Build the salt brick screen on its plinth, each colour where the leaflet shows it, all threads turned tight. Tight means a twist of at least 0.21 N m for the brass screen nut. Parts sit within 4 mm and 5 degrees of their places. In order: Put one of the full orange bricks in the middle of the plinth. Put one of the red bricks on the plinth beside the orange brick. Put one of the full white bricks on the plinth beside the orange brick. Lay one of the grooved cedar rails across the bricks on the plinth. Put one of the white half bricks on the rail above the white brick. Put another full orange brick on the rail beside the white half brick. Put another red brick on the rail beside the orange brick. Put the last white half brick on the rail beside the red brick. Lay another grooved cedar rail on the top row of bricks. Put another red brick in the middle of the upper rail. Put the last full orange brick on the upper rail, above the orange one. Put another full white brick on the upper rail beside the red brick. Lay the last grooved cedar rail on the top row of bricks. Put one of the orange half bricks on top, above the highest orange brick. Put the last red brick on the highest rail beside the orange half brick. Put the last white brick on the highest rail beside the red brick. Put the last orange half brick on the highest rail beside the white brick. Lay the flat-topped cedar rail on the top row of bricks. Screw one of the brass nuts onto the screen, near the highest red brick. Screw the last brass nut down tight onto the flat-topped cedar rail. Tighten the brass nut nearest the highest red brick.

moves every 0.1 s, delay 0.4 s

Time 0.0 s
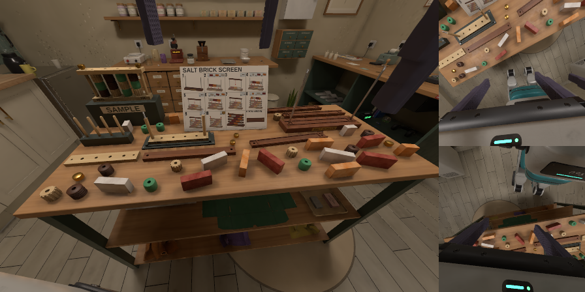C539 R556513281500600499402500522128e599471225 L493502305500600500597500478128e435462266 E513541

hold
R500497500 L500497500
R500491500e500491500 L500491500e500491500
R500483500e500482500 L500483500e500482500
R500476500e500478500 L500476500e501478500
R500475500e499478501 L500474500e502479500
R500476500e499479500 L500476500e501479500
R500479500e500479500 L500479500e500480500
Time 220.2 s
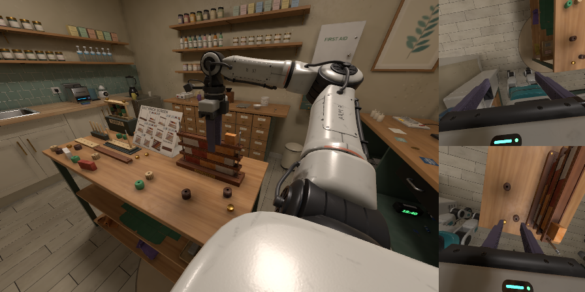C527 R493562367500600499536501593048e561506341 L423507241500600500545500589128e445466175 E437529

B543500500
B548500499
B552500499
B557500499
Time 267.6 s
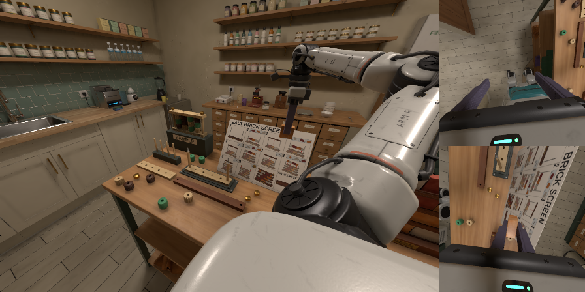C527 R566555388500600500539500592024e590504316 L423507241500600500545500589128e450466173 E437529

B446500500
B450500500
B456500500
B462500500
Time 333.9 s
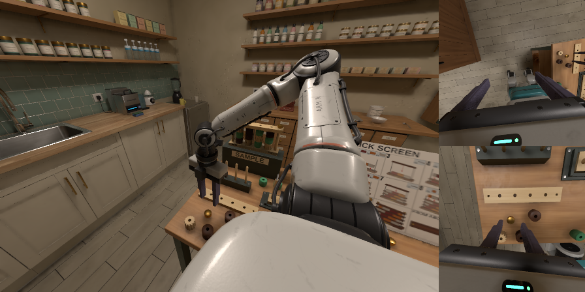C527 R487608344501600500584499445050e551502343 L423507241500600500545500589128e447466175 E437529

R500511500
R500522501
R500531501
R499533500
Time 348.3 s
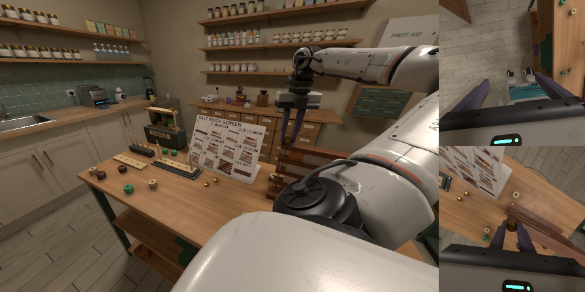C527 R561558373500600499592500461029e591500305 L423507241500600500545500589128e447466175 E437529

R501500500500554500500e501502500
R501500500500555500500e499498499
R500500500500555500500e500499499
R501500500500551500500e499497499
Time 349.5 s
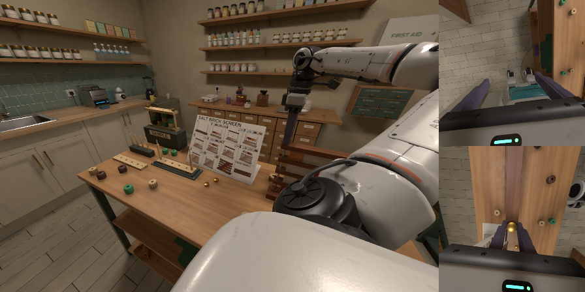C527 R561559373500600499447499415029e591499305 L423507241500600500545500589128e447466175 E437529

R500500500
hold
R500500500500488500500
R500500500500466500500
R500500500500451500500e507517506
R500500500500447500500
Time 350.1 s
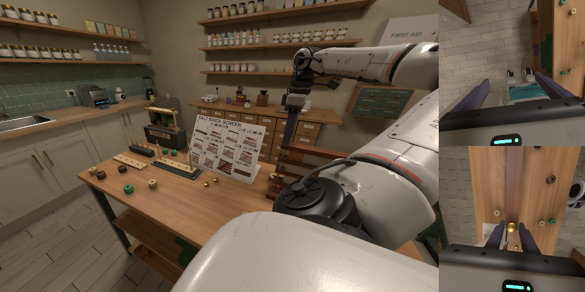C527 R561559373500600499447499415040e590499305 L423507241500600500545500589128e446466175 E437529

R500500500500447500500
R500500500500447500500e505516507
R500500500500446500500
R500500500500446500500
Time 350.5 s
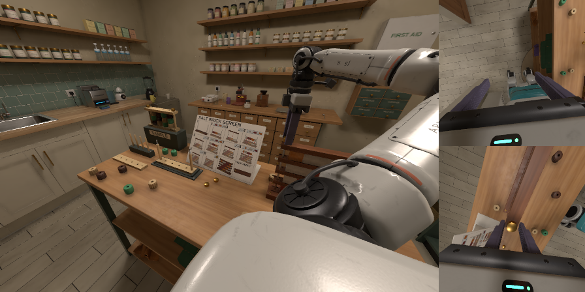C527 R561559373499600499498499400040e593505307 L423507241500600500545500589128e446466175 E437529

R500500500500446500500
R500500500500446500500e501504501
R500500500501447500500
R500500500501447500500e500499499
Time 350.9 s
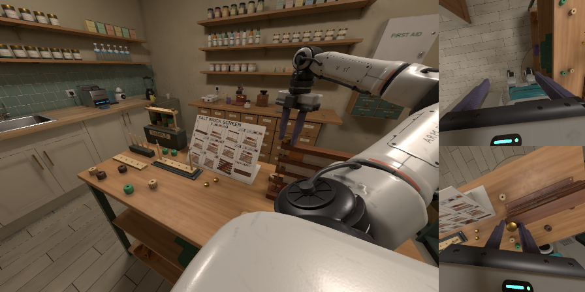C527 R561559373500600499577500437040e595511310 L423507241500600500545500589128e446466175 E437529

R500500500500446500500
R501500500500446499500e500499500
R500500500500446500500e500497498
R500500500500447500500
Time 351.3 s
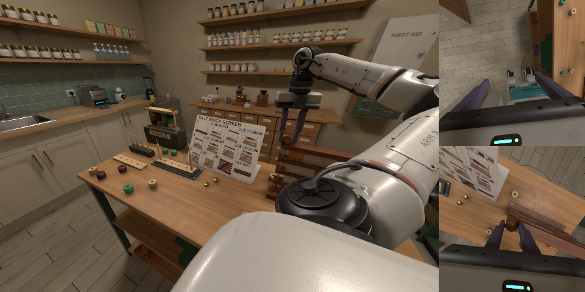C527 R561559373500600499600500502040e595513310 L423507241500600500545500589128e447467175 E437529

R500500500500447500500e500500500
R500501500500446500500
R500500500500446500500e500500500
R500500500500446500500e499497499
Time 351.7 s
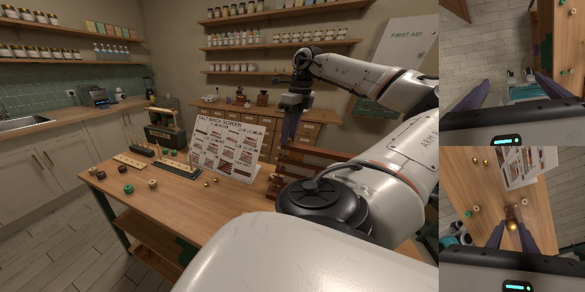C527 R561559373500600499567500574040e595513310 L423507241500600500545500589128e447467175 E437529

R500500500500447500500
R500500500500447500500e499498500
R500500500500446500500
R500500500500446499500e500501501
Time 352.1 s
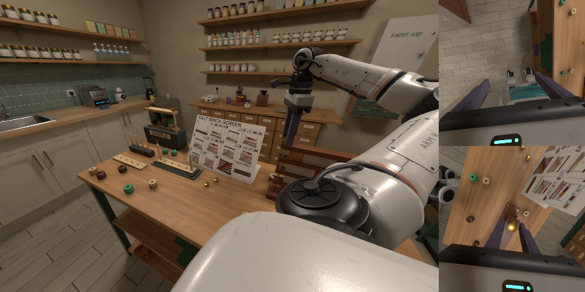C527 R561559373500600500492500600040e595513310 L423507241500600500545500589128e446467175 E437529

R500500500500446500500e499498501
R500500500500446500500
R500500500500459500500
R500500500500480500500
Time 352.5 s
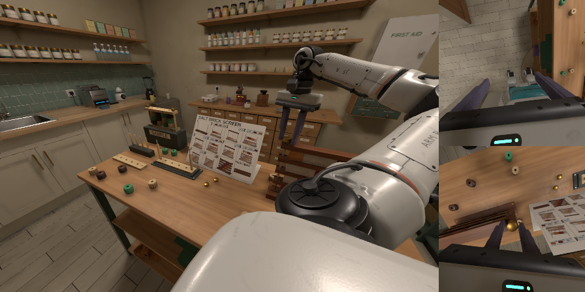C527 R561559373500600500417500555040e595513310 L423507241500600500545500589128e447466175 E437529

hold
hold
R500500500500500500460
hold
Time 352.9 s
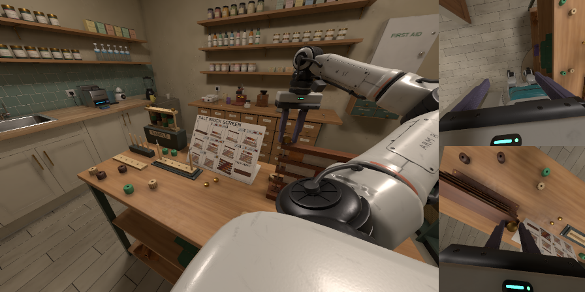C527 R561559373499600499400499502040e595515311 L423507241500600500545500589128e446466175 E437529

hold
hold
hold
hold
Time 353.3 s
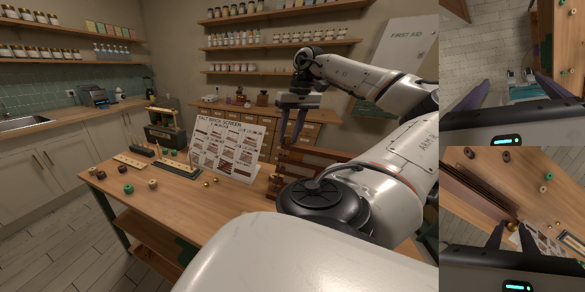C527 R561559373499600499400499500030e596515311 L423507241500600500545500589128e447466175 E437529

R501500500500513499500
R501500500500535499500
R501500500500549500500
R501500500500554500500
R501500500500555500500
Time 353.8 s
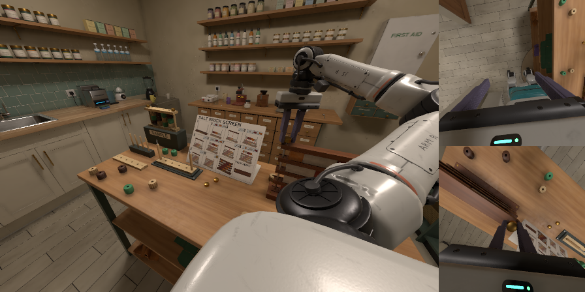C527 R561559373499600499400499507029e595514311 L423507241500600500545500589128e447466175 E437529

R501500500500555500500
R501500500500555500500
R501500500500555500500
R501500500499555500500
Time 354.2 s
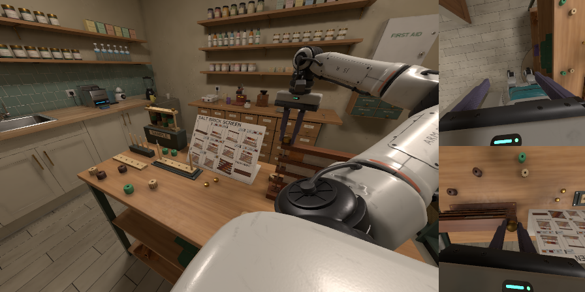C527 R561559373500600500434500575029e594508308 L423507241500600500545500589128e447466175 E437529

R501500500500555500500e496491498
R501500500500555500500e498496499
R501500500500555500500e500501501
R501500500500555500500e499498500
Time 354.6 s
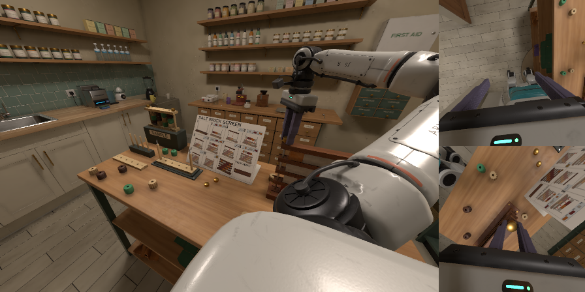C527 R561559373500600500510500599029e592501306 L423507241500600500545500589128e447466175 E437529

R501500500500555500500e499499500
R501500500500555500500e500500501
R501500500500555500500e500500501
R501500500500555500500e501502501
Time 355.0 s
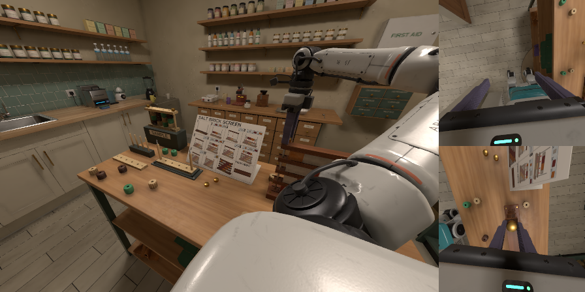C527 R561559373500600499580501560029e591500305 L423507241500600500545500589128e447466175 E437529

R501500500500555500500e499499500
R501500500500554500500e499499500
R501500500500554500500e499498500
R500500500500555500500e500501501
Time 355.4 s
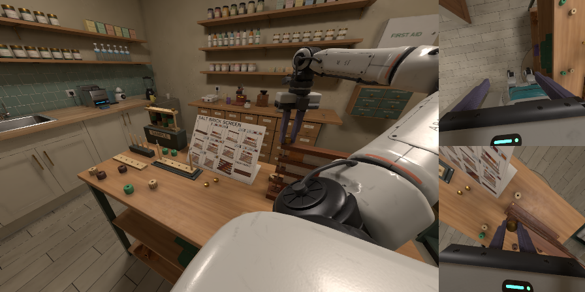C527 R561559373500600499596500471029e591501306 L423507241500600500545500589128e447466175 E437529

R501500500500555500500e501502501
R501500500500555500500e500500500
R501500500500555500500e501502500
R501500500500555500500e499498499
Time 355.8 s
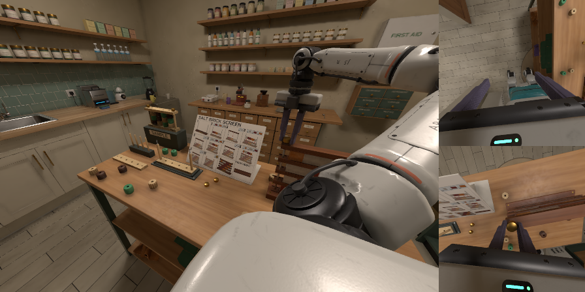C527 R561559373500600499544499410029e591500305 L423507241500600500545500589128e447466175 E437529

R500500500500554500500
R500500500500542500500
R500500500500521500500
hold
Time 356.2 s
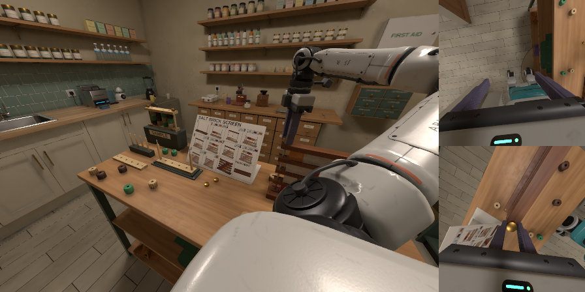C527 R561559373500600499474499403029e591500305 L423507241500600500545500589128e447466175 E437529

hold
R501500500500500500511
hold
hold
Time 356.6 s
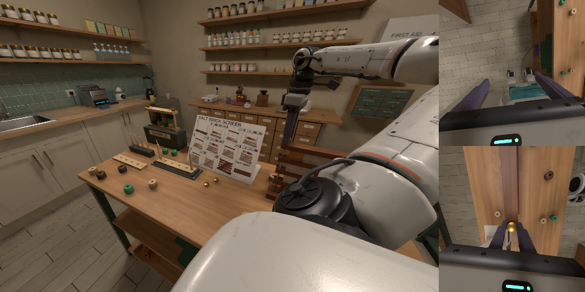C527 R561559373500600499439499421029e589496304 L423507241500600500545500589128e447466175 E437529

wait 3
R499500500500496500500e503505502
R499500500500477500500
R499501500500457500500
R500500500500447500500
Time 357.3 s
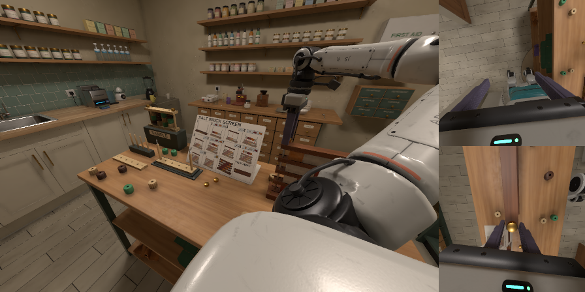C527 R561559373500600499439499421040e589496304 L423507241500600500545500589128e446466175 E437529

R500500500500445500500e507518507
R500500500500446500500
R500500500500446500500
R500500500500446500500e505517507
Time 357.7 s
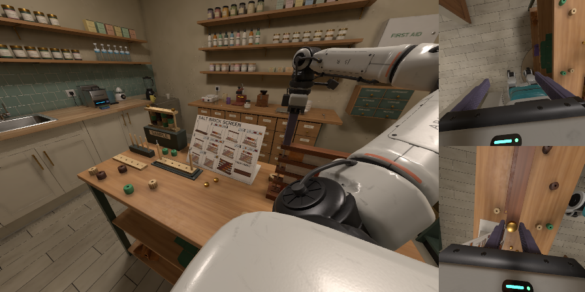C527 R561559373500600499478499402040e592502306 L423507241500600500545500589128e446466175 E437529

R500500500500446500500
R500500500500445500500
R500500500500445499500e501506503
R500500500500446500500e500502501
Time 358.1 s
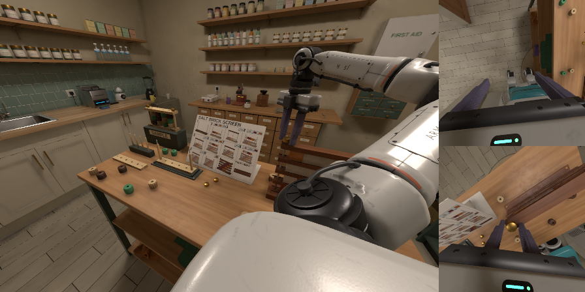C527 R561559373500600499557499418040e594509309 L423507241500600500545500589128e447466175 E437529

R500500500500446500500
R500500500500446500500e500498499
R500500500500445500500
R500500500500445500500e500497498
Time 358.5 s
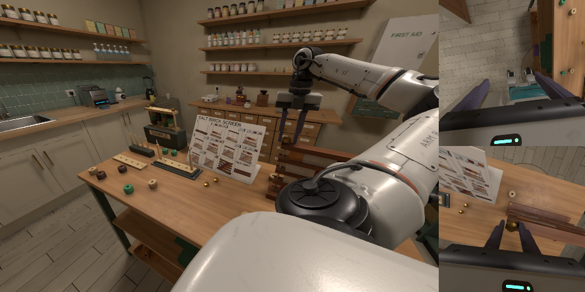C527 R561559373500600499599500486040e595513310 L423507241500600500545500589128e446467175 E437529

R500501500500446500500
R500500500500446500500e500499499
R500500500500445500500e500498498
R500500500500445500500
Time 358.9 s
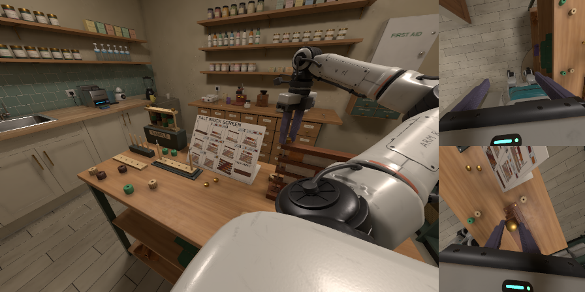C527 R561559373500600499578500563040e595513310 L423507241500600500545500589128e446466175 E437529

R500500500500446500500e500501500
R500500500500446500500
R500500500500446500500e500499499
R500500500500445500500e500497498
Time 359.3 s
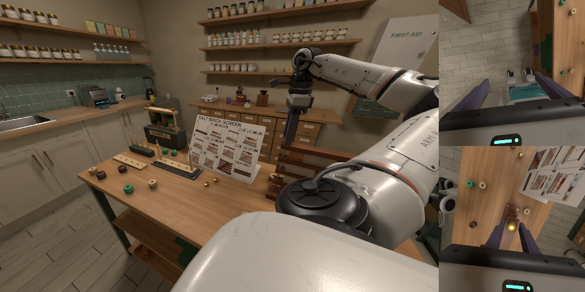C527 R561559373500600500507500600040e595513310 L423507241500600500545500589128e447466175 E437529

R501500500500445500500
R500500500500446500500e500499500
R500500500500450500500
R500500499500468499500
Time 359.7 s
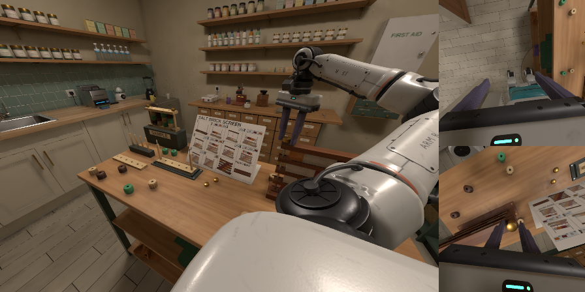C527 R561559373500600500432500573040e595513310 L423507241500600500545500589128e447466175 E437529

R499500500
hold
R500500500500500500460
hold
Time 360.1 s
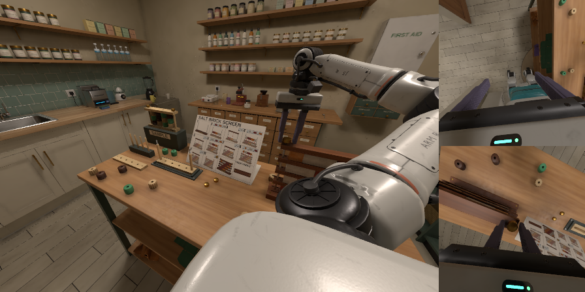C527 R561559373500600500400500503040e596514311 L423508241500600500545500589128e446466175 E437529

hold
hold
hold
hold
R501500500500504500500
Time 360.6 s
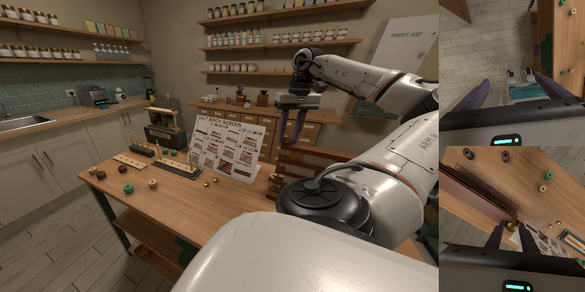C527 R561559373500600500400500502037e595514311 L423507241500600500545500589128e446466175 E437529

R501500500500523500500
R501500500500544500500
R501500500500553500500
R501500500500555500500
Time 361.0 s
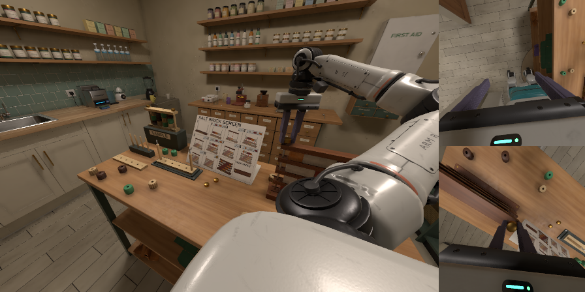C527 R561559373500600500400500502029e595514311 L423507241500600500545500589128e447466175 E437529

R501500500500555500500
R501500500500555500500
R501500500500555500500
R501500500500555500500
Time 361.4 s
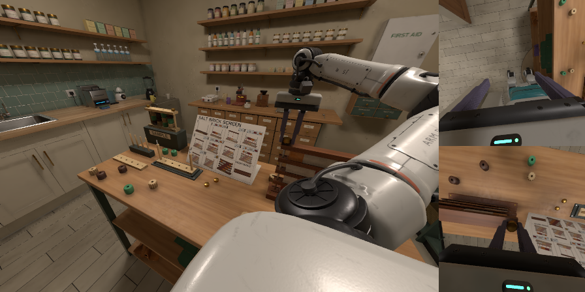C527 R561559373500600500421500561029e594509308 L423508241500600500545500589128e447466175 E437529

R501500500500555500500e496491496
R501500500500555500500e498497498
R501500500500555500500e500500500
R501500500500555500500e501502501
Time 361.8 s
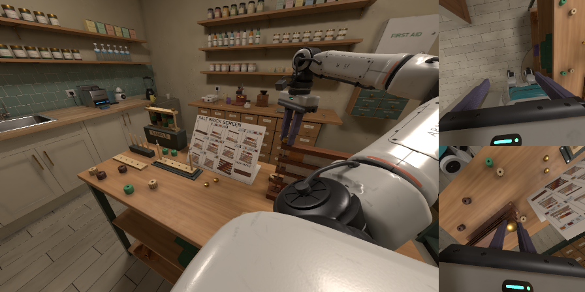C527 R561559373500600499491501600029e592501306 L423508241500600500545500589128e447466175 E437529

R501500500500555500500e500500500
R501500500500555500500e500499499
R501500499500555500500e499498499
R501500499500555500500e501502500
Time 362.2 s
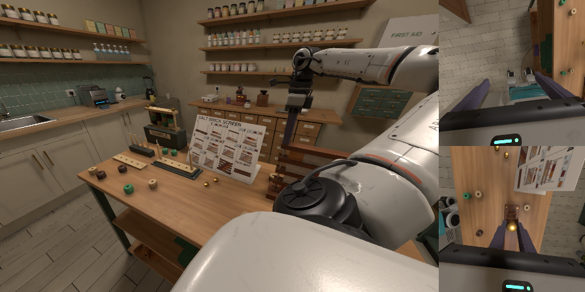C527 R561559373500600499575500567029e591501306 L423507241500600500545500589128e447466175 E437529

R501500499500555500500e501501500
R500500499500554500500e501501501
R500500499500554500500e499498499
R500500500500555500500e499499499
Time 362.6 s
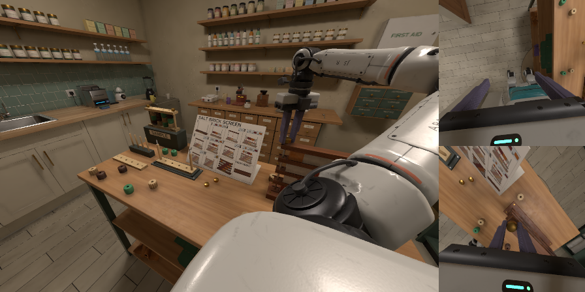C527 R561559373500600499599500490029e591501305 L423507241500600500545500589128e447466175 E437529

R500500500500555500500e501502500
R500500500500555500500e500500500
R500500500500555500500e501502500
R500500500500555500500e499498499
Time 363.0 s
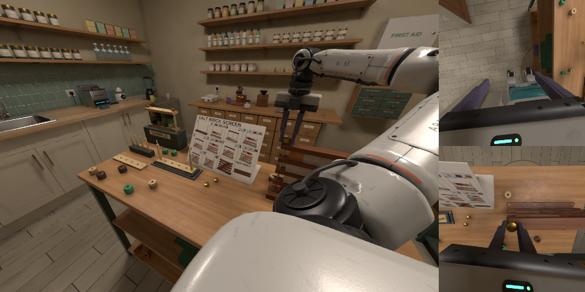C527 R561559373500600499568499427029e591500305 L423507241500600500545500589128e447467175 E437529

R500500500500554500500
R500500500500551500500
R500500500500532500500
R500500500500511500500
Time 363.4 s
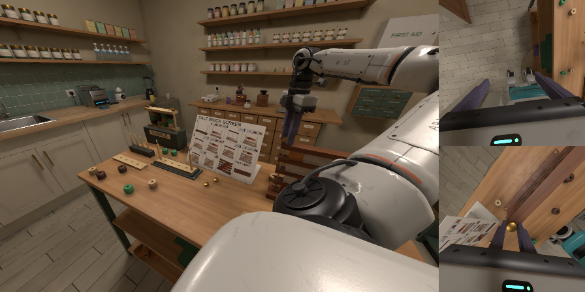C527 R561559373500600499492499400029e591500305 L423507241500600500545500589128e447466175 E437529

hold
hold
R500500500500500500511
hold
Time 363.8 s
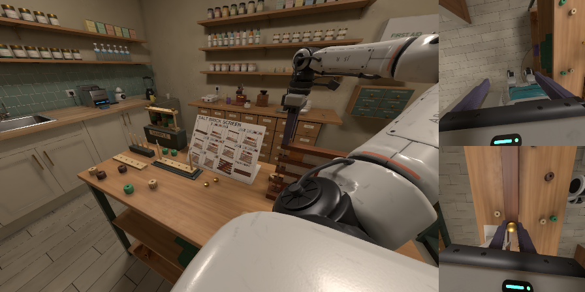C527 R561559373500600499438499421029e588495304 L423507241500600500545500589128e447466175 E437529

hold
hold
R500500500500488500500
R500500500500466500500e508514505
R500500500500450500500
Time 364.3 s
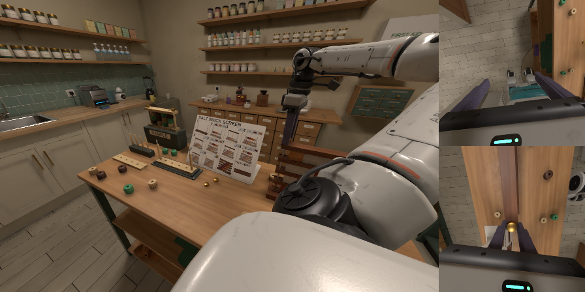C527 R561559373500600499438499422040e588495304 L423507241500600500545500589128e447466175 E437529

R500500500500446500500
R500500500500446500500
R500500500500446500500e507519507
R501500500500446500500
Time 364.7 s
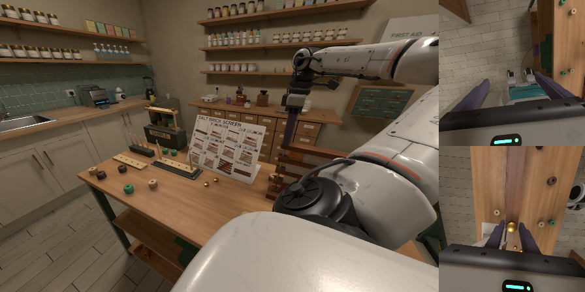C527 R561559373500600499477499403040e591500305 L423507241500600500545500589128e446466175 E437529

R500500500500445500500
R500500500500445500500
R499500500500446500500e504516506
R500500501500446500500e502510504
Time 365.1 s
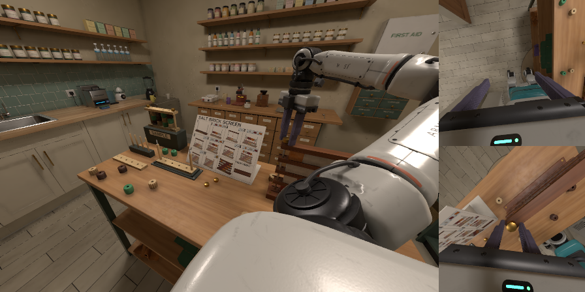C527 R561559373499600499555500417040e594508308 L423507241500600500545500589128e446466175 E437529

R500501500500445500500e500501501
R501500500500445499500
R500500500501446500500e500498499
R500500500500446500500
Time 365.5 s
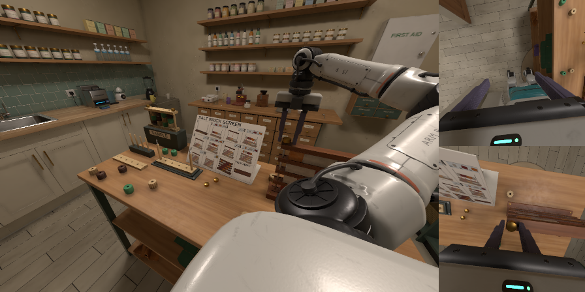C527 R561559373499600499597500474040e595513310 L423507241500600500545500589128e447467175 E437529

R500500499500446500500e500498499
R499500500500445500500
R500500500500445500500e501504501
R500500500500446500500e499498499
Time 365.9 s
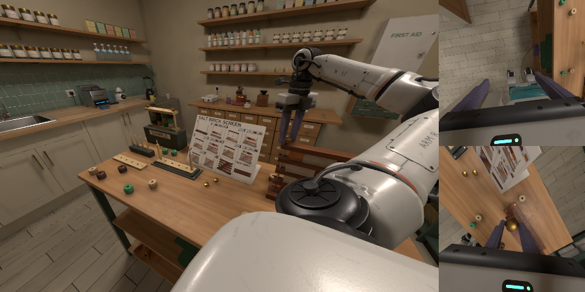C527 R561559373500600499585500553040e595513310 L423507241500600500545500589128e447466175 E437529

R501500500500446500500
R500500500500445500500e499497500
R500500500500445500500
R500500500500446500500e500500500
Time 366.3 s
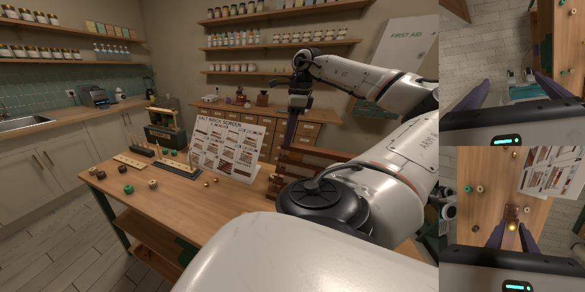C527 R561559373500600500508500600040e595513310 L423507241500600500545500589128e446466175 E437529

R499500500500446500500e499498500
R500500500500446500500
R500500500500445500500e500500501
R500500500500457500500e499495499
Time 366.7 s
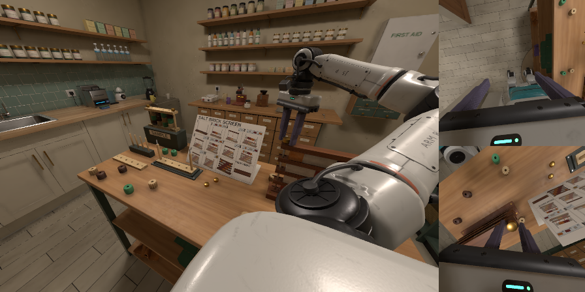C527 R561559373500600500440500580040e595514310 L423507241500600500545500589128e447467175 E437529

R500500500500480499500
R500500500
R500500500500500500500
R501500500500500500460
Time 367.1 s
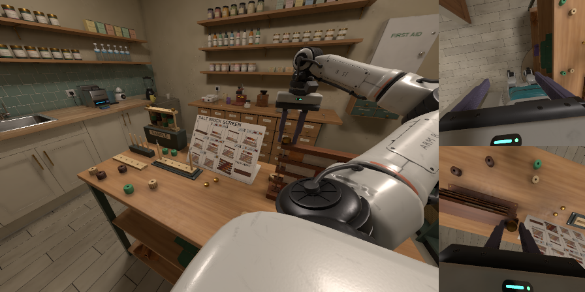C527 R561559373499600499400499508040e595513310 L423507241500600500545500589128e446466175 E437529

hold
R500500500
hold
hold
